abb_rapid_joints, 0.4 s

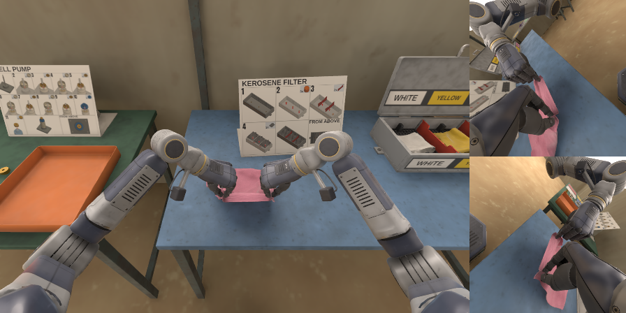R joints 41 48 -59 92 73 -88 -58, 475 -109 93, 14 1 -99, -1 100 0, 0, tips 14 39 125, 16 52 126, 7 45 63, -10 43 56, -22 42 51. L joints 31 52 -63 91 71 -81 -48, 476 32 93, 13 0 -99, 0 100 0, 0, tips 14 -38 125, 16 -53 126, 6 -45 63, -10 -43 56, -22 -41 51. Torso joints 552. Base. Head 0 45. Camera 115 -1 616, 70 0 -71, 0 -100 0
T_ROB_R: MoveAbsJ [41.3,48.4,-59.4,92.5,73.4,-88.2,-58.1], vmax, fine, tool0;
T_ROB_R: g_MoveTo 0.0;
T_ROB_R: Set_thumb [14.0,38.7,125.1];
T_ROB_R: Set_index [16.4,52.5,125.9];
T_ROB_R: Set_middle [6.6,44.9,62.8];
T_ROB_R: Set_ring [-10.1,42.6,55.9];
T_ROB_R: Set_little [-21.8,41.6,51.0];
T_ROB_L: MoveAbsJ [30.7,51.5,-62.8,90.9,70.9,-80.7,-47.9], vmax, fine, tool0;
T_ROB_L: g_MoveTo 0.0;
T_ROB_L: Set_thumb [13.6,-37.9,124.9];
T_ROB_L: Set_index [16.4,-52.6,125.9];
T_ROB_L: Set_middle [6.4,-44.9,62.7];
T_ROB_L: Set_ring [-10.0,-42.9,56.0];
T_ROB_L: Set_little [-21.8,-41.4,51.1];
Set_torso [552.3];
Set_base [0.0,0.0,0.0];
Set_head [-0.1,45.1];

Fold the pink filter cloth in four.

T_ROB_R: MoveAbsJ [42.8,44.2,-62.0,95.2,70.7,-87.7,-57.1], vmax, fine, tool0;
T_ROB_R: g_MoveTo 0.2;
T_ROB_R: Set_thumb [17.4,66.2,113.2];
T_ROB_R: Set_index [22.1,26.0,112.9];
T_ROB_R: Set_middle [6.6,44.7,63.0];
T_ROB_R: Set_ring [-10.0,42.6,55.7];
T_ROB_R: Set_little [-21.5,41.6,51.1];
T_ROB_L: MoveAbsJ [34.9,47.4,-65.5,94.0,69.5,-81.1,-48.7], vmax, fine, tool0;
T_ROB_L: Set_thumb [17.6,-64.8,113.8];
T_ROB_L: Set_index [21.4,-25.7,112.9];
T_ROB_L: Set_middle [6.4,-44.6,63.3];
T_ROB_L: Set_ring [-10.1,-43.2,55.8];
T_ROB_L: Set_little [-21.2,-40.6,51.4];
Set_base [0.1,0.0,0.0];
